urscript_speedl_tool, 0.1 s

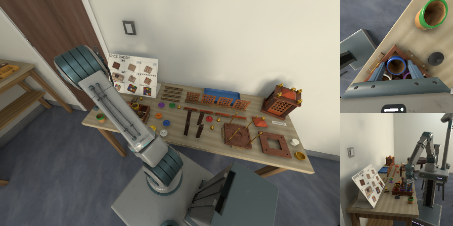R -348 687 500, 0 100 0, -53 0 85, 63. Base. Head -55 52. Camera 743, 0 79 62, 100 0 0

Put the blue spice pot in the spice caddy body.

speedl(in_tool([0.000, 0.000, 0.000, 0.00, 0.00, 0.00]), a=5)
rq_move(103)
set_base([0.000, 0.000, 0.00])
set_head([0.00, 0.00])
